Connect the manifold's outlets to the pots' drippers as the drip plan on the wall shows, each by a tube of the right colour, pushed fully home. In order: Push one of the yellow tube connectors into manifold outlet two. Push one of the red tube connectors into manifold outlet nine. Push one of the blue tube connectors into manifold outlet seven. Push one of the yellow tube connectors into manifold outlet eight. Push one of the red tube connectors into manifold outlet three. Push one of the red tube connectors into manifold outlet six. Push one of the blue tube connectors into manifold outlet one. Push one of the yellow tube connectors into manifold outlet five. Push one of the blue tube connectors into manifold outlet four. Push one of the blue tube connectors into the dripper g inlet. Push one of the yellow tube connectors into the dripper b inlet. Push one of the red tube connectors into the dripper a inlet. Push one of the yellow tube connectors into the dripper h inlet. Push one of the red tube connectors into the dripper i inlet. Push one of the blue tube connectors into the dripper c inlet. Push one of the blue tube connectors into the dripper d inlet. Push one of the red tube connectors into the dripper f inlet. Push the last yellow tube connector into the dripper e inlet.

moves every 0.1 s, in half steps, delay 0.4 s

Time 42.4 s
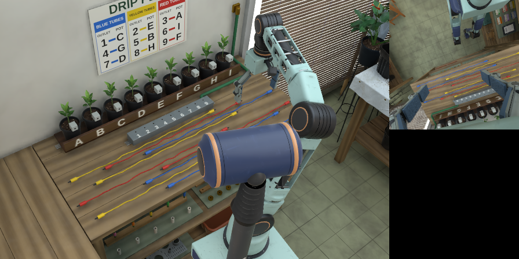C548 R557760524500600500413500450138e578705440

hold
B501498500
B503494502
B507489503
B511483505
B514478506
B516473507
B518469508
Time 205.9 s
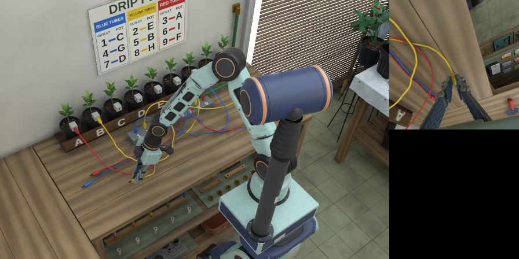C548 R455856503467594488538501408013e532720515

R591500565500516498500
R591500567500516498500
R591500565502518500500
R589500564502518500500
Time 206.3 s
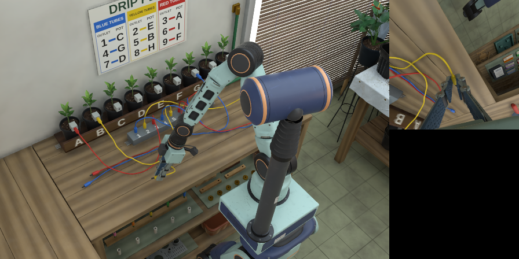C548 R477856509467594493526502404013e544714513

R591500567502516498500
R591498567500516498500
R591500563500518500500
R591500565502518500500
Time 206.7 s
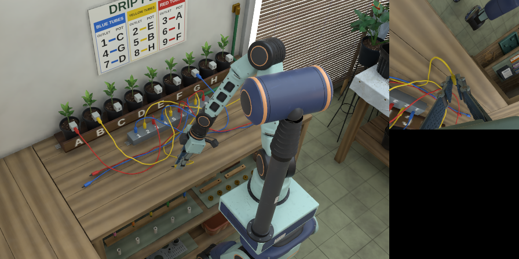C548 R496855523466594497514502401013e560712518

R591498565502516498500
R591498567502518498500
R591500567502518500500
R589500566502518500500
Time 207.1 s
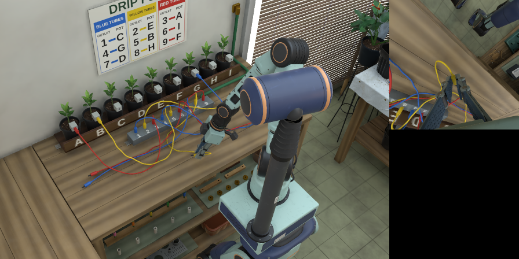C548 R519855539466594502500503400013e584713520

R591498567502518498500
R589498566502516498500
R591500567502518498500
R593500567500518500500
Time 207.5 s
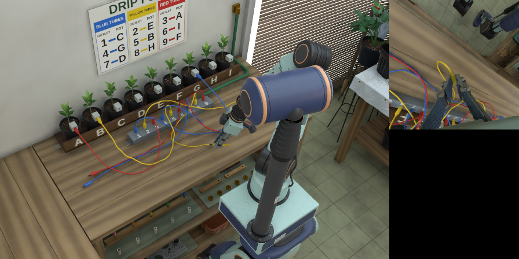C548 R538855553467594508487503401013e601716517

R591498567502518500500
R585496568502518500500
R570490576502518498500
R555484585502518498500
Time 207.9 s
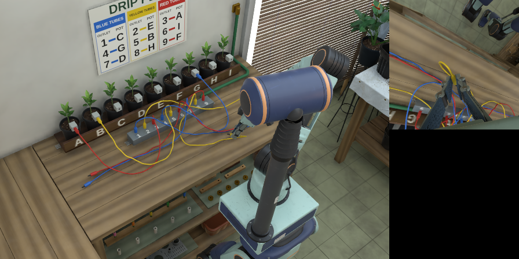C548 R555855565468594512476504403013e610719515

R531476593502516498500
R514468601502516500500
R498464603502518500500
R484462598502518498500
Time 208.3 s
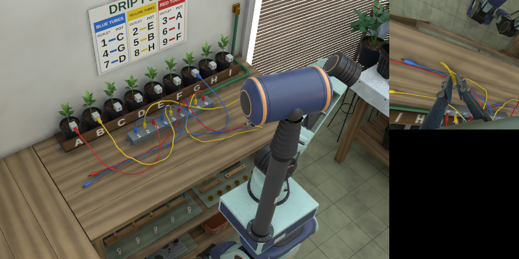C548 R573853581470594516464504407013e620724514

R460462584502518498500e458506538
R441460578504518500500e449502537
R431458575504518500500e439498536
R427456574504516500500
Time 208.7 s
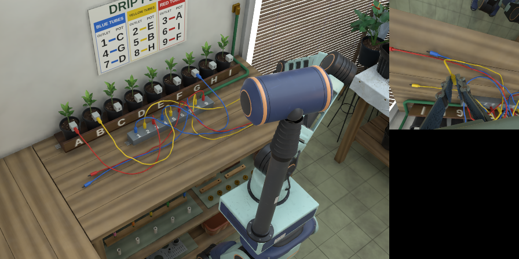C548 R577846604472594520451504413013e615728524

R425456572502516500500
R425458572502518500500
R430464569502518500500
R434472565504518500500
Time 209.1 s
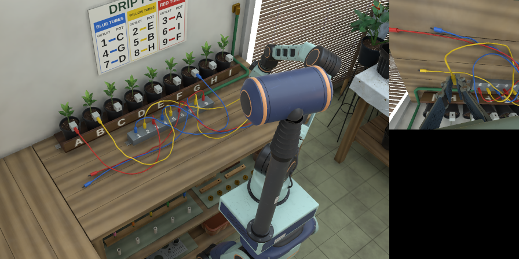C548 R564837621476594525440506420013e603729532

R449496551504516500500
R464522540504516500500
R479544530502516500500
R484552524502516500500
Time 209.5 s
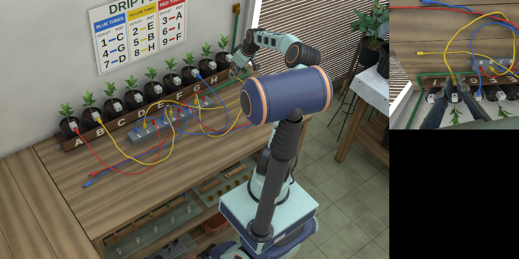C548 R549829637479594528431506428013e589733540

R486544519502514500500
R486532517502510500500
R488516517
R489506515502502500500
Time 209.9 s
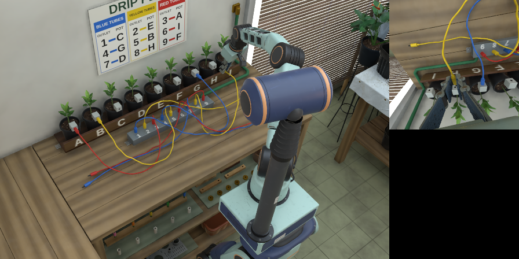C548 R542833644483594530423507436013e582738545

R493500509
R494500505
hold
hold
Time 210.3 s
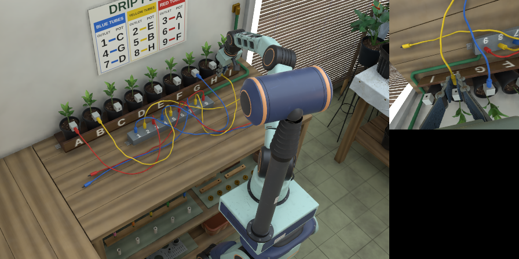C548 R539841649486593533419508442013e577743549

hold
R500500504
R501500508498500500500
R501500512498502498500
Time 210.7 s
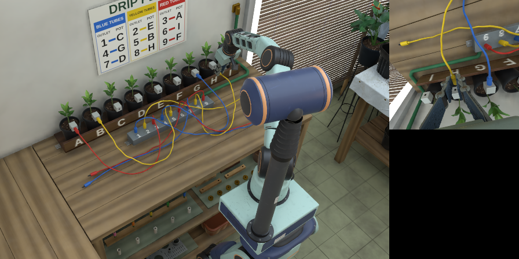C548 R538841650486593533419508443013e576744550

R499498514498502498500
R496500517498502498500
R490500519
R488500519
R488500519
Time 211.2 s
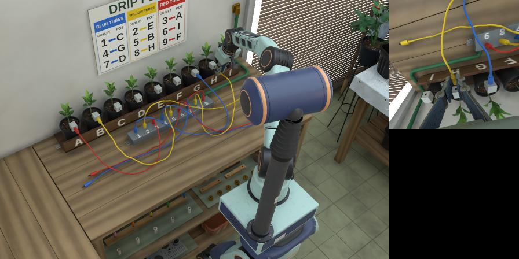C548 R538841652487594532418508443013e575747551

R486500521502500500500
R486500519
R488500519
R488500517
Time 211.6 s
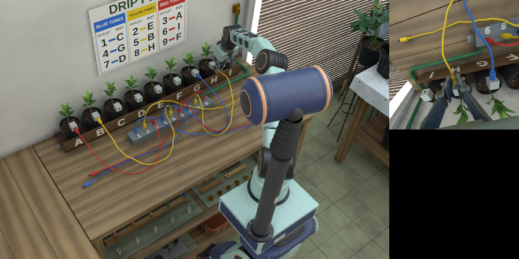C548 R536840655487594531418507443013e573750553

R495500511
R497500506
R500500502
R502500498
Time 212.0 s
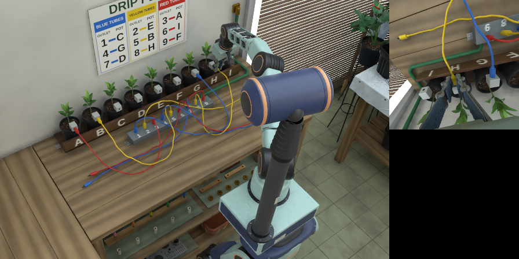C548 R535840657488595530418508443013e570755555

R504500496
hold
hold
R502500498498500498513
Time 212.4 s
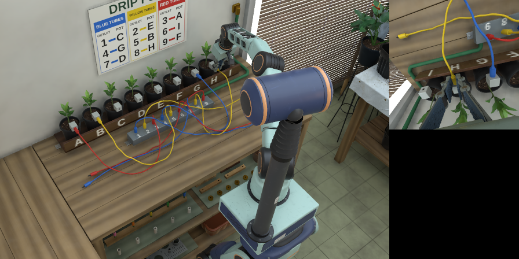C548 R535840657488594531418508443013e571753554

hold
hold
hold
R502498498
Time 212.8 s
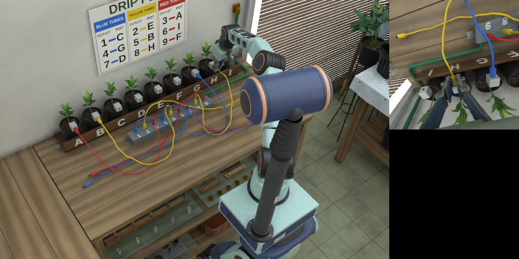C548 R535841657487594532418508444013e571752554

R502492498
R502480496500502502500
R503458490500506502500
R510440481500512500500e510454477
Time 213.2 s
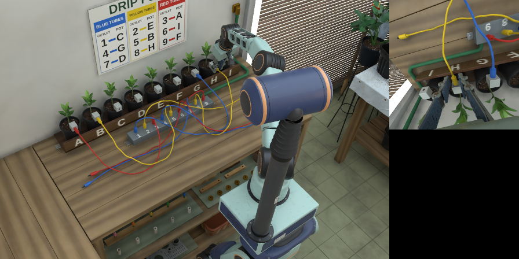C548 R535841656488594531418508443026e571752554

R526436473500524500500
R545448469500532502500
R567474465500536504500
R589498461500538504500
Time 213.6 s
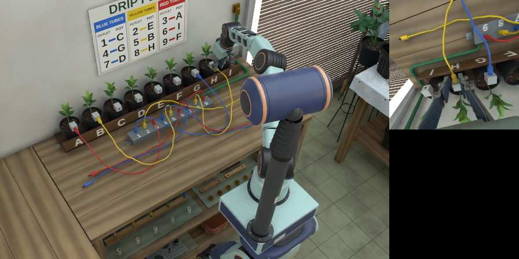C548 R536834655488594532416508446026e572746551

R597510462500538502500
R599512462498536502500
R599514460498536502500
R601516460500538502500
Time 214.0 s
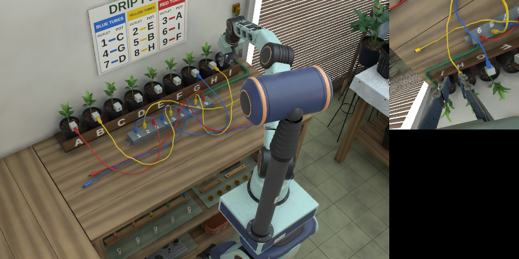C548 R547826648495594535405506468026e577733542

R599514460500538502500
R599514460498538502500
R599514460498538502500e520486480
R603516460500538502500
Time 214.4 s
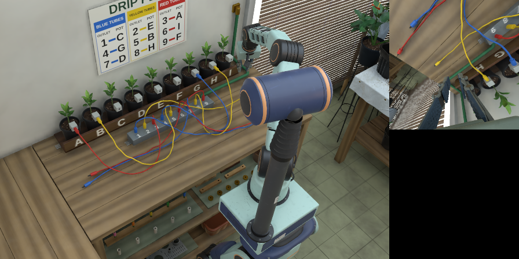C548 R566828640502594535400505492026e580727537

R601514460500536502500
R595518465500536502500
R590530479500538500500
R580546496500538502500
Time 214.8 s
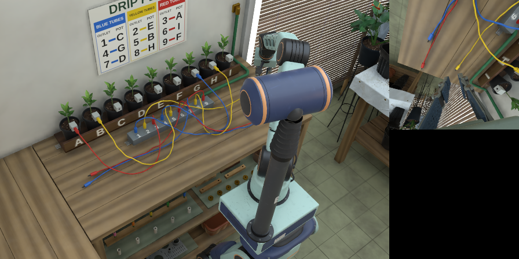C548 R591832630511594534403502524026e585722530

R566564516500538502500
R557576525500538502500
R534576523500536500500
R517570514502534500500
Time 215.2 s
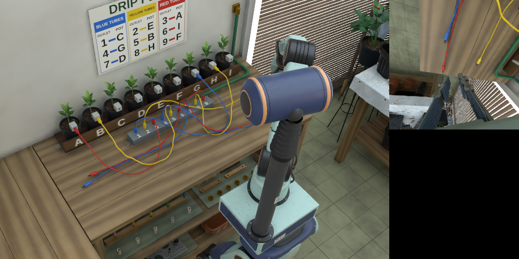C548 R611837624518594530413501550026e588724532

R507558507502528500500
R502544504502518500500
R500524502502508500500
R498510500
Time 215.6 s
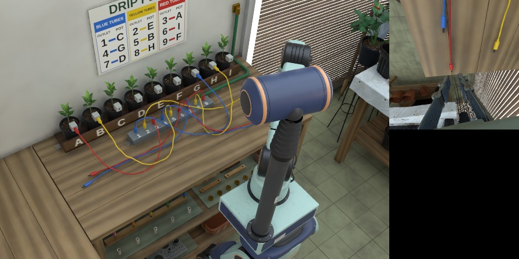C548 R621851628523594524428500570026e588734541

R500504500500500500500
hold
R500500500
hold
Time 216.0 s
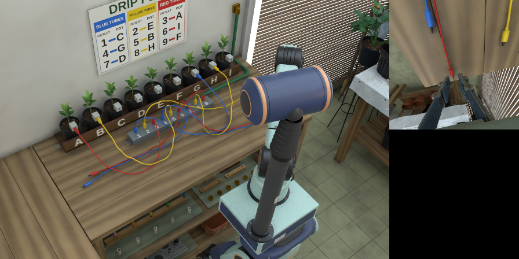C548 R622861629526594522439499580026e585741547

R500500498
R500506496
R499514494498500500500
R497524492
R497532492e503514508
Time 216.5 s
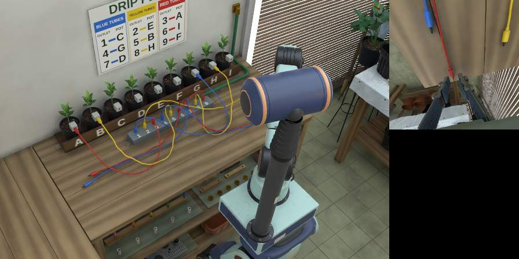C548 R622861629526594522440499580026e585741547

R499530494e503514508
R500524498e503514508
R500512500e501508506
R500506500e500504502
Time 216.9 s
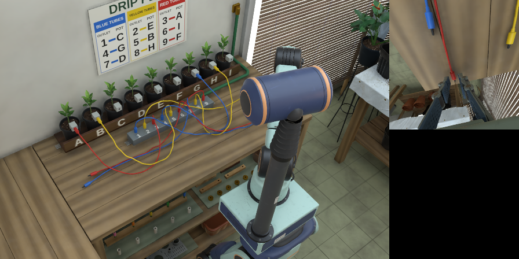C548 R621866628526594521440499580026e585743548

R500506500500500500474e500504502
Re500502502
hold
hold
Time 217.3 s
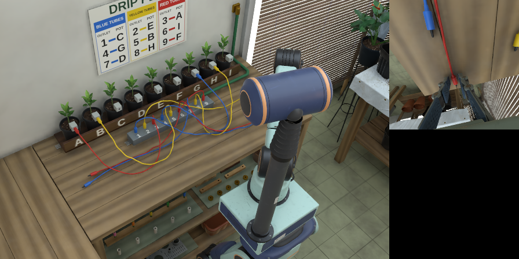C548 R621868627526594521440499580026e585745549

hold
hold
hold
hold
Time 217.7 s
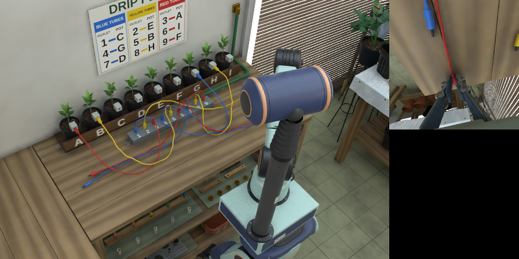C548 R622869627527594521440500580013e585745549

R498494500
R498482500500498500500
R502458500500492496500
R502436500499484492500
R500416500499474490500
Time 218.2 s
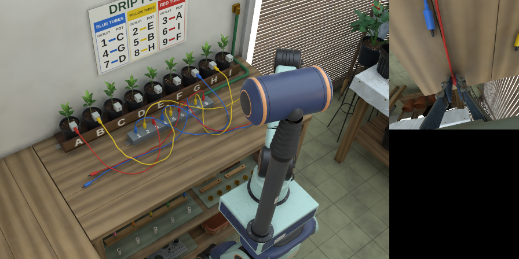C548 R622869627527594521440500580013e585745549

R498410500497468488500
R487416507497466486500
R468432517497466486500
R443452530497464486500
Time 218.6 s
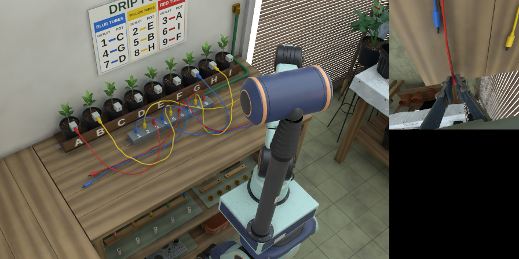C548 R622856627528593524431503572013e584736544

R427468537496464484500e471494495
R418476542498464484500e466500501
R416478542499464486500
R414478543499464486500
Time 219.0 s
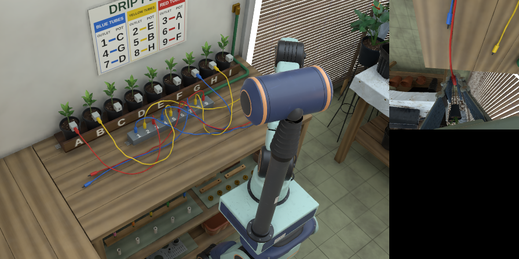C548 R617842629530591529417511554013e582729538

R416480540499464486500
R416478542499464488500
R414476543499464488500
R416478542499464486500
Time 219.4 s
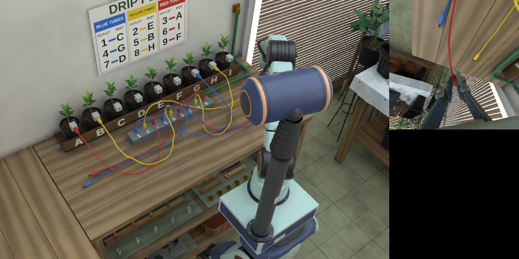C548 R599836639531588536407521529013e575728538

R414480543501464486500
R422486540501464486500
R435496537499464486500
R453518531499462486500
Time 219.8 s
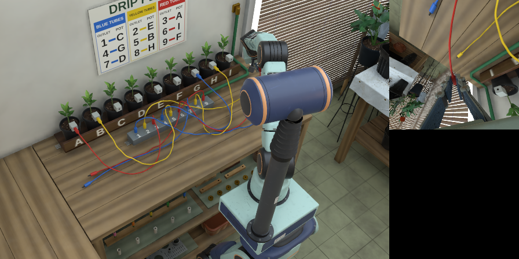C548 R579831649529585544405532500013e567731540

R474536523499464486500
R484546518499464488500
R488546517499466488500
R490540519499472490500
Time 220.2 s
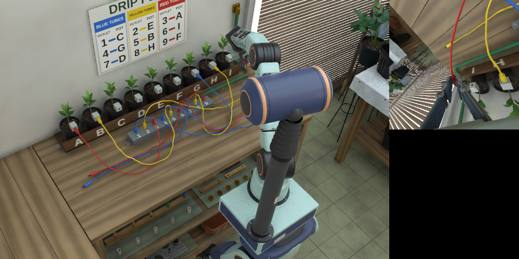C548 R564830657525583550413542474013e563735544

R486528519499480492500
R486514517
R489506513
R493500509
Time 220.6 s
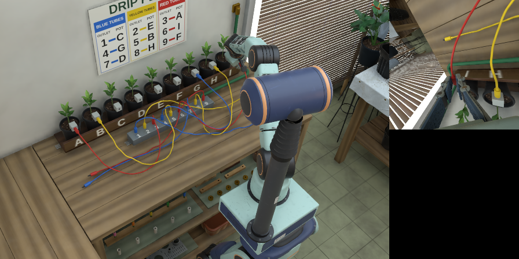C548 R561840661520581555426549454013e564741547

R497500506500498500500
hold
hold
hold
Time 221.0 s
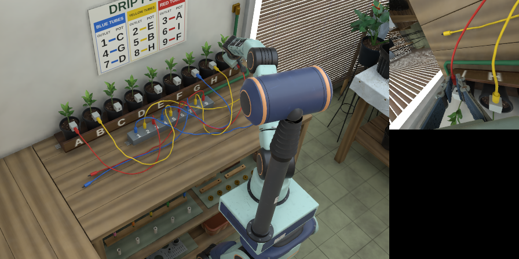C548 R559842664519581555429550451013e563744549

R498498504500502500500
R497496508498504498500
R493496515496504496500
R492496517496502496500
R490500519498502498500
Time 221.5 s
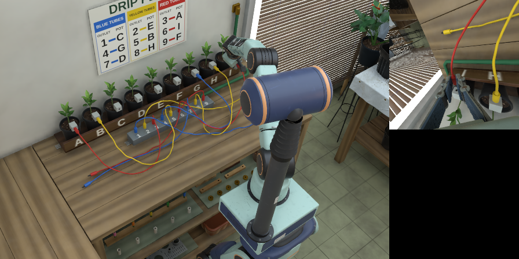C548 R559842664519581555429550450013e563745550

R488500519
R486500519
R488498519
R488500521
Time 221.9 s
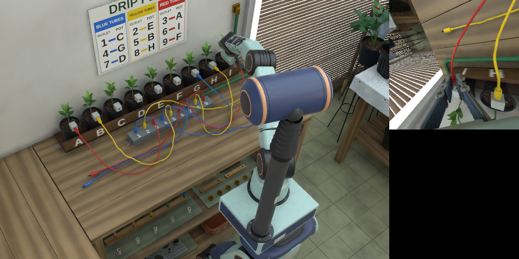C548 R558841667521582553429550450013e563749552

R488500519
R488498519
hold
R495498511
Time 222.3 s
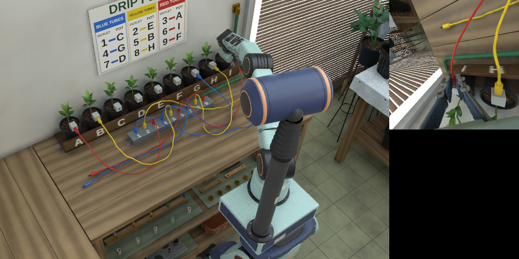C548 R555841670522583551429550450013e561755554

R499498506
R502498502
R504500498
hold
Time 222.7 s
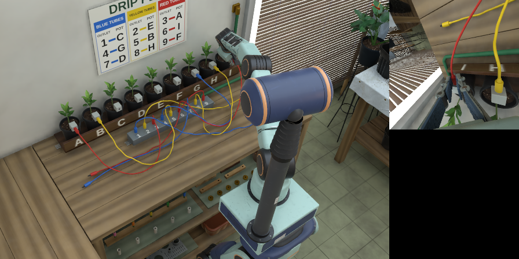C548 R554841671523583551429550450013e560756555

R504498498
hold
hold
R504498498500500498513
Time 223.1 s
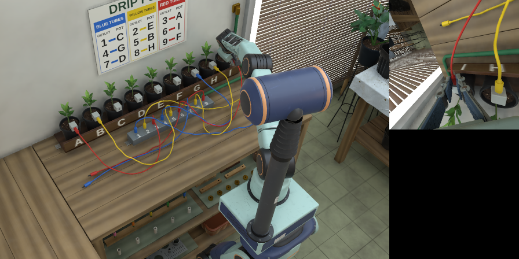C548 R555841671522582553429550451013e561754554

hold
R502498498500502500500
hold
R498498498
R497490492
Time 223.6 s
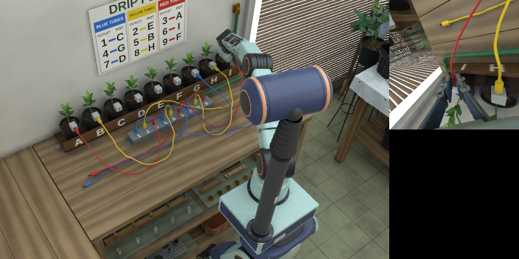C548 R555841671522582553429551450017e561754554

R492474485500502502500e505474489
R488458477500508504500e502464484
R491448469501518506500
R494450464501528510500
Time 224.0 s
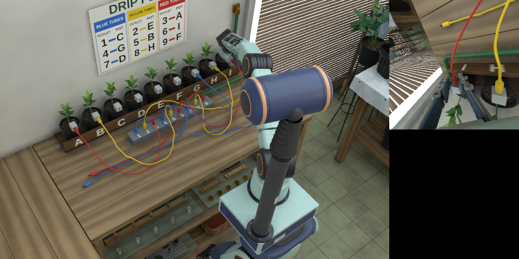C548 R555841670522582552429550451026e561753553

R508466457503534512500
R521490450503536512500
R537508444503536512500
R540518442503536514500
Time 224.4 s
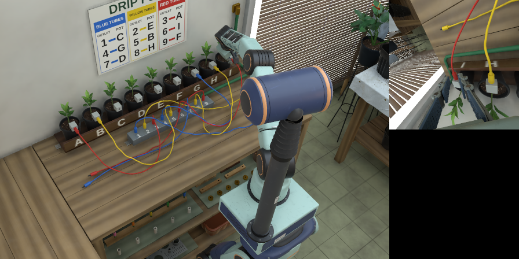C548 R553831665524583551423548458026e560744549

R544524439501536514500
R546526439501536514500
R546526441503536514500
R544524439503536512500
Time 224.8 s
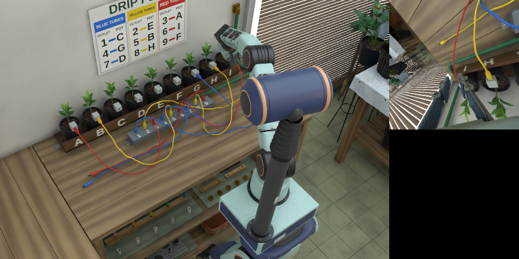C548 R557829655529583547412542479026e559737544

R544524439501536512500
R544524439501536514500
R546524439503538514500e513482485
R544524439503536512500
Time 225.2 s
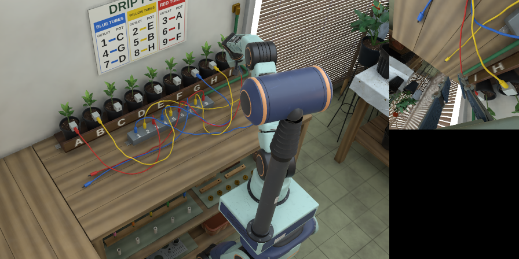C548 R568835641532585541405532508026e559729538

R544526439501536512500
R544524441501536514500
R546524439503536514500
R544524441503536514500
